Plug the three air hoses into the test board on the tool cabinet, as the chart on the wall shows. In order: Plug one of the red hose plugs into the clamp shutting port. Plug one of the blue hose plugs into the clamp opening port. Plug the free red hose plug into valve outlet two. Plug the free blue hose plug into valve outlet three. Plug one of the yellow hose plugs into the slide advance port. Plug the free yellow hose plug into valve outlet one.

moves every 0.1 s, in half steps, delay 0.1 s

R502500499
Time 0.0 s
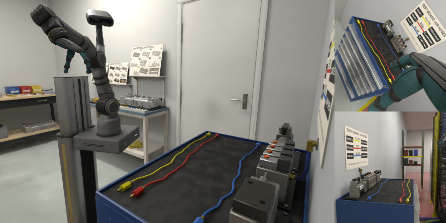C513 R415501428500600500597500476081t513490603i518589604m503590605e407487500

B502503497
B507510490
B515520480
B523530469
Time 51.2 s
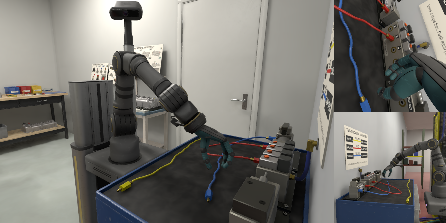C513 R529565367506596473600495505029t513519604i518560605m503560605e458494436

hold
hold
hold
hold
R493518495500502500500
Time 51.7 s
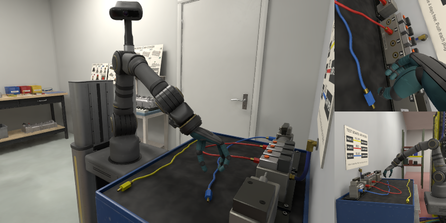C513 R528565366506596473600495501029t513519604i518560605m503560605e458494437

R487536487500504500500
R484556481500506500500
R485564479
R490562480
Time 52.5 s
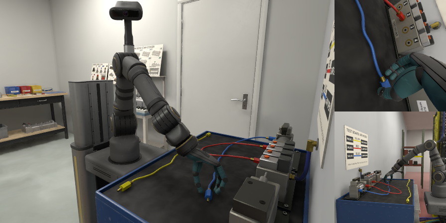C513 R525579362504596473600496498029t513519604i518560605m503560605e460496430

hold
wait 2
R504502498t500505500i500495500m500495500
R505506497
Rt500505500i500495500m500495500
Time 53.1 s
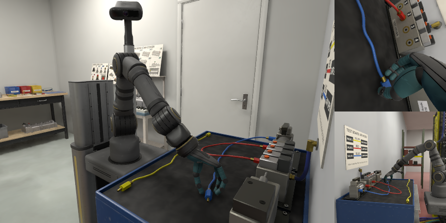C513 R526580362504596473600495498022t513522605i518556605m503557605e460496429

Rt500504500i500495500m500495500
Rt500504500i500495500m500495500
Rt500505500i500495500m500495500
Rt501505500i500495500m500495500
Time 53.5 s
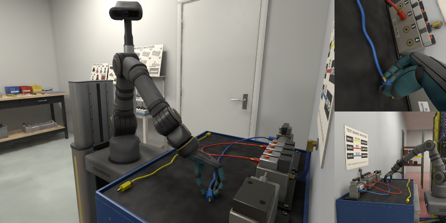C513 R526580362504596473600495498014t512525605i518552606m503551605e460496429

Rt501500500i500494500m500499500
hold
Rt500507498i500496498m500498499
R499504498500500500500t501513497i499494497m500496499
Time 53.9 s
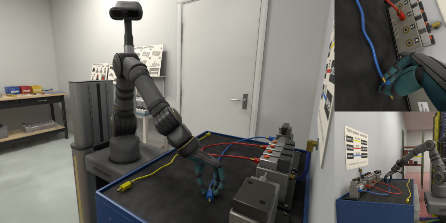C513 R526580362504596472600495498013t513524605i518550606m503550605e460496429

hold
hold
Rt501510497
R500492500500496500500t501514496i500491497m501495498
R503474505500488500500t501515495i500490496
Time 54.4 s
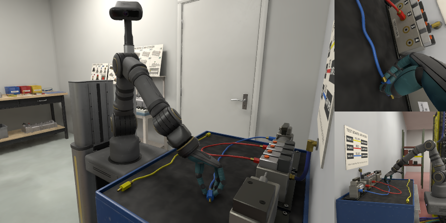C513 R526580362504596472600495499011t512526605i518550606m503550606e460496429

R511456513500474500500t501513496i500491497
R521444528500456500500t501511497i499493498m500496498
R530446538500442500500
R539454547500436500500
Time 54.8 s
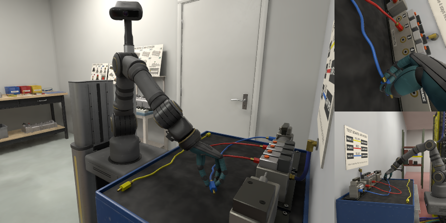C513 R529572366510596474598495518011t512527605i518550606m504550605e460496430

R546466551500434500500t501513496i500492497m500495498
R552474555500432500500t501515495i500491496
R556482555500432500500t501511496i500493497m500496498
R557490552500432500500t501511497i499494498
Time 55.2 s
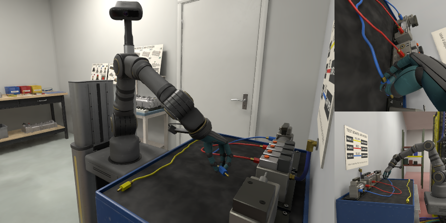C513 R537567375519596478584496554010t512527605i518549605m503550605e462498427

R562496547500434500500
R567504540500434500500t501512497i499493498
R568508529502438499500t501513496i499492497
R563512511501446497500t501515495i500491497m500495498
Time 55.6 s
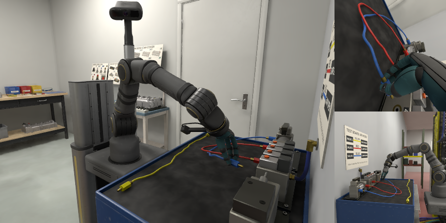C513 R548567382525596487559496581010t512527605i517549606m503550605e469504419

R547512499501462497500
R527510496499478498500
hold
hold
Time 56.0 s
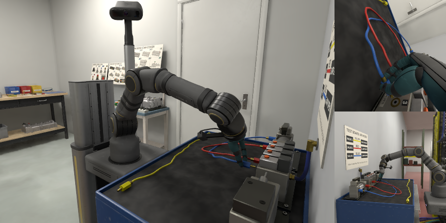C513 R554569382528596491544495590010t512527605i519549606m503549605e475510413

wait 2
R504496494
R508494489
R512494487
R513498489
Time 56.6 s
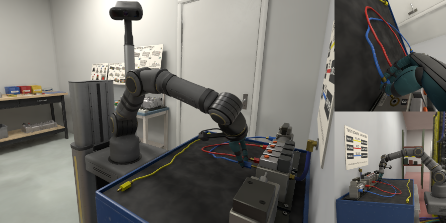C513 R555568381528596491544495590010t512527605i519549606m503549605e476511412

R512498487
R512500487
R510500488
R508500489
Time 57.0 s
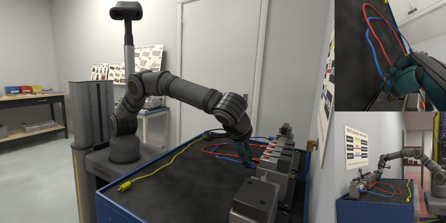C513 R557568379528596491544495590009t512527605i519549606m503550605e478514411

hold
hold
hold
hold
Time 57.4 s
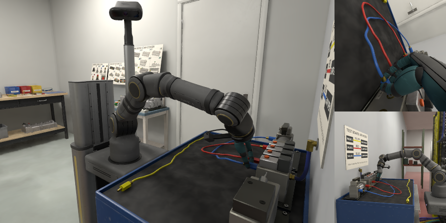C513 R557568379528596492544495590009t512528604i519549606m503550605e479514410

R507500492t502521492i498486494m501491496
R508500489t503528488i498481491m501489495
R511500486t504528487
R513502485i499480490m501488494
R513502480i502480491
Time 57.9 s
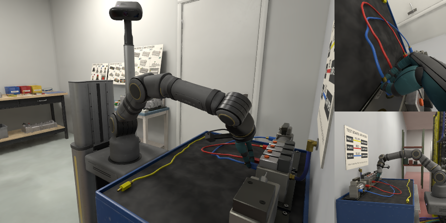C513 R558568379528596492543495590008t512529604i516550605m504550605e480516409

R513502478
R515502477t503527487m499489496
R516504474
hold
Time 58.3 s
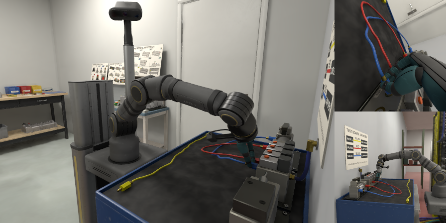C513 R559568378528596493543495590006t513532603i516551606m503551606e481518408

R510502479
hold
hold
hold
R505500488
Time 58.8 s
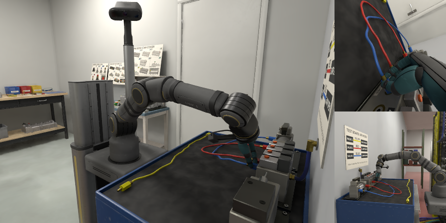C513 R559568377527596493542495591006t514533603i516552606m502551606e482519408

R500500496
R497500499
R496500502
hold
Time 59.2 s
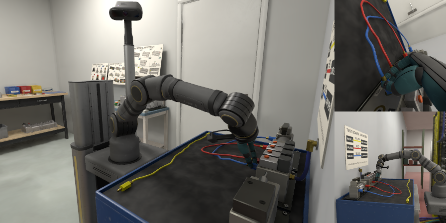C513 R559568378528596492543495590006t512532603i515551606m502551606e480516409

R497498499
hold
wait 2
R499498498t502514495i501489497m501494498
R501498497t501500500i501500500m500499500
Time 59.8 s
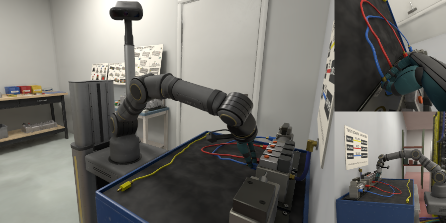C513 R559568378528596491544495590007t512532604i515551606m502551606e479516409

Rt500499500i500501500m500501500
Rt500499500i499501500m500502500
R501500497t500499499i499502499m500502499
R499496498500502500500t500498499i499502499m500502499
R489478501500508500500t500491500i500508499m501508499
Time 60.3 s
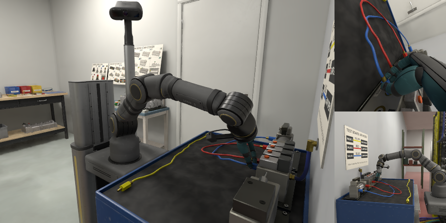C513 R559568378528596491544495590012t512529604i515554606m502553606e480516409

R474456506498518501500t500490501i501509499
R453444510499540503500t501492501i503506500m501505500
R436444510497562504500i502501500m501501500
R420454506498578505500i502498500
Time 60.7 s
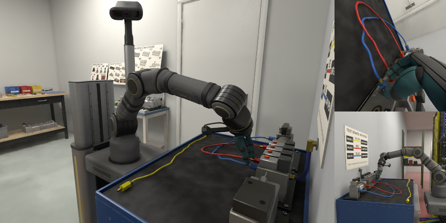C513 R554562378526596487555496583029t512520604i517562605m503560605e472506416

R412466504498584505500
R407478502499586507500
R405488498501586506500
R404494496502586508500
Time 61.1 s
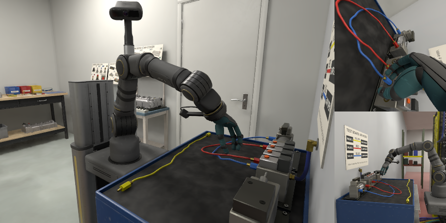C513 R540556379514596476587499549028t513519604i518560605m503560605e460495434

R406500495502586508500
R406504495504586507500
R408508495503586505500
R411510493503580505500
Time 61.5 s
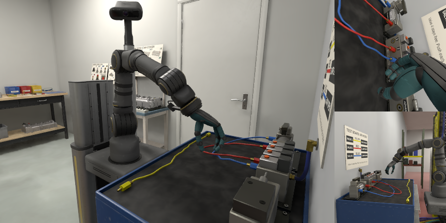C513 R524556378498597475600502502028t513519604i518560605m503560605e453492450

R423510494503572505500
R448508495502550504500
hold
hold
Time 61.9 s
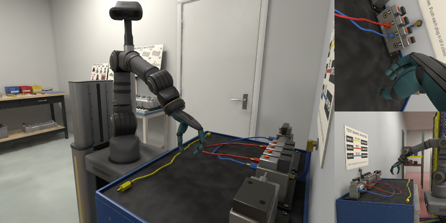C513 R512558378488597478594504466028t513519604i518560605m503560605e450492457

hold
hold
B499499500
B493494500
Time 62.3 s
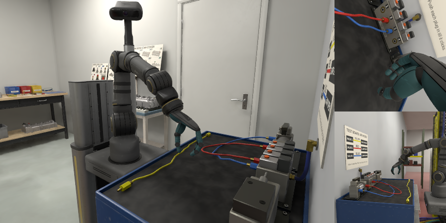C513 R511558378487597479593505464028t513519604i518560605m503560605e450492458

B483484499
B471473498
B463465498
B458462498
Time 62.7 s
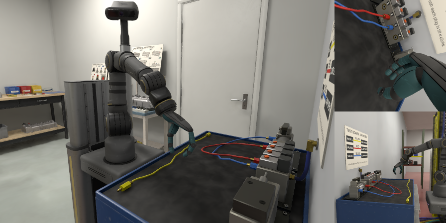C513 R500558376486597479593505463028t513519604i518560605m503560605e436492456

B459462498
B464467498
R502500499 B474476499
B486487499
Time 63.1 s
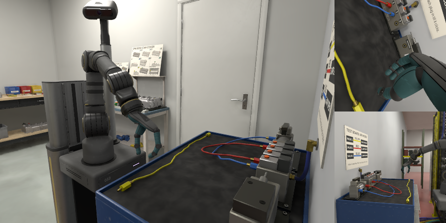C513 R478558374487597479593504463028t513519604i518560605m503560605e416492454

hold
hold
hold
hold
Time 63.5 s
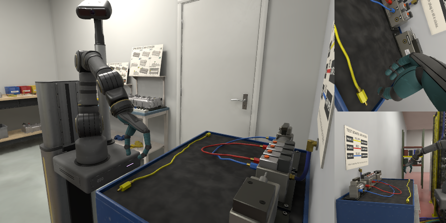C513 R476558373487597479593505463028t513519604i518560605m503560605e415492454

hold
hold
R493528499
R484556499
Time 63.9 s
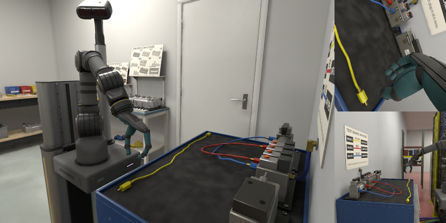C513 R475558373487597479593505463028t513519604i518560605m503560605e415492454

R476588496
R476600492
R479596488
R483578488
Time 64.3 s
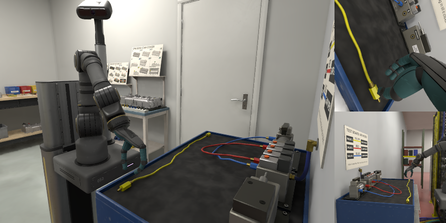C513 R471573373487597479593505463028t513519604i518560605m503560605e415492450

R489548492
hold
hold
hold
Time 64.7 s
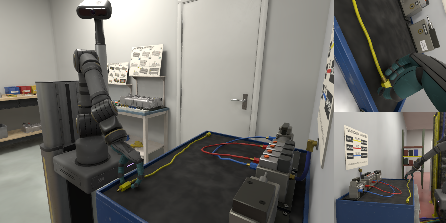C513 R470579372487597479593505463028t513519604i518560605m503560605e416492446

hold
R501502497t500505500i500496500m500495500
R501504497501498502500
Ri500496500m500495500
R501504497t500504500i500496500m500495500
Rm500495500
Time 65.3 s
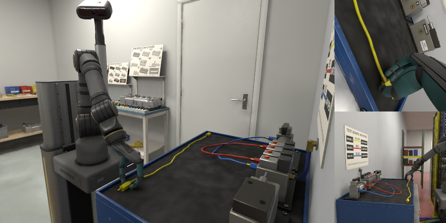C513 R470579372486597479593505464019t513524604i518556605m503555605e417492446

R499506498t500504500i500496500m500494500
Rt500504500i500496500m500494500
Rt500499500i500496500m500499500
Ri500495500m500500499
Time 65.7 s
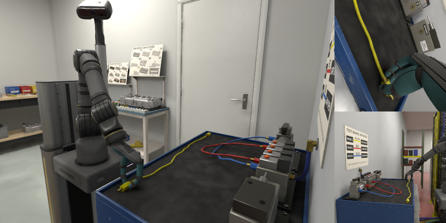C513 R470579371486597479593505464013t513526605i518554605m503550606e417492446

Ri500495500
Ri500494500
Ri500493500
R497496499i500493499
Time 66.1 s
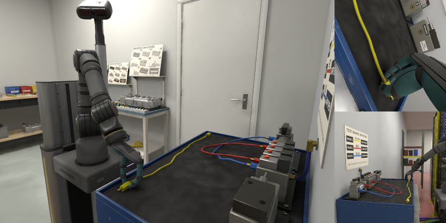C513 R470579371487597479593505464013t513524605i518550606m503550605e417492446

R497480499t500502500i500493499
R497452499t500507499i500495498m500498500
R499424498t501512497i499494497m500497499
R500414500t501509498i500497498m500498499
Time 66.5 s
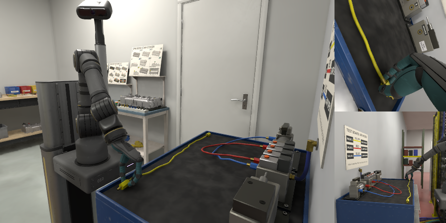C513 R470575371486597479593505464011t512525605i518547606m503549605e415492449

R502416499i500496498
R502436499t501509497i500494498
R501462497t501510497i499493498m500497499
R499484498
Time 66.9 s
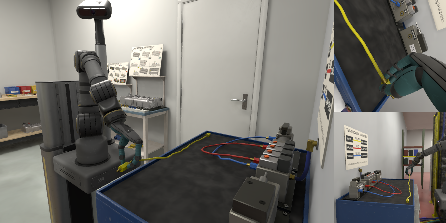C513 R470563372486597479593505464010t513526604i518548606m503550605e414492453

hold
hold
hold
B501499500
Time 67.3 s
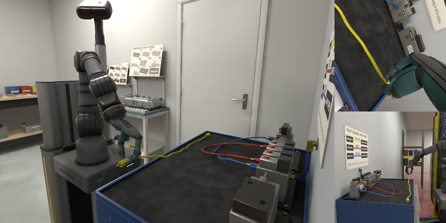C513 R470561372486597479593506464010t513526604i518548606m503549605e414492453

B508495500
B521488500
B534481501
B543475501
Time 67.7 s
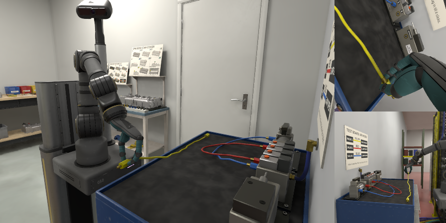C513 R473561364486597479593505464010t513526604i518548606m503549605e417492445

B546474501
B542476501
B532482501
B517490500
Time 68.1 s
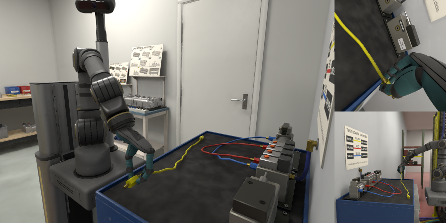C513 R481562346486597479593506464010t513526604i518548606m503549605e425492428

hold
hold
hold
hold
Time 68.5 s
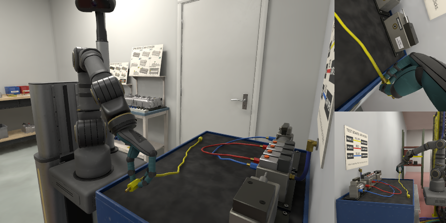C513 R481561345486597479593505464010t513526604i518548606m503549605e425492426

hold
R504500500500496500500
R521500505499482498500
R539502512499464498500
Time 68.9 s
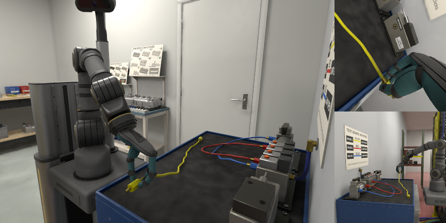C513 R482562345487597478594505466010t513526604i518548606m503549605e425492426

R558504518498446496500
R569506522498436496500
R574506523497430495500
R576506522499430494500
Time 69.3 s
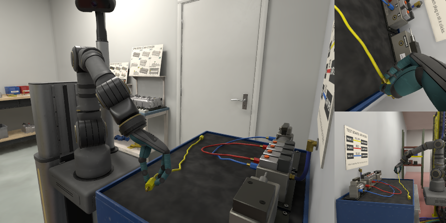C513 R493562348496597474600504498010t513526604i518548606m503549605e427492420

R577508520499428494500t502511496i499491496m501496498
R576508518499430494500t502513496i499490496
R576508513501430493500
R577510511501430493500t502514496
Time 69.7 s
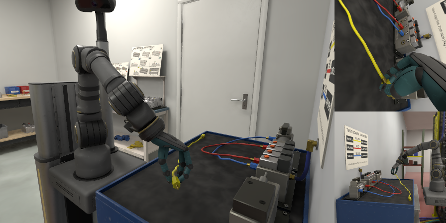C513 R505564351509596475593501537009t513526604i517547606m504549605e433493410

R577512506502428495500
R578514504502428495500
R576516496502430495500
R575518489504432494500
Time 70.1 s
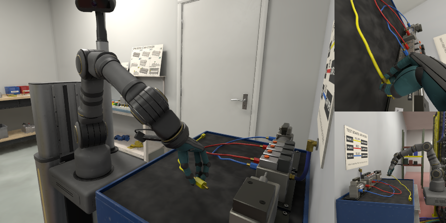C513 R519566353521596482571498571009t513526604i517547606m504549605e443499397

R569520481504440494500
R558520478503450496500
R538514481501468497500
hold
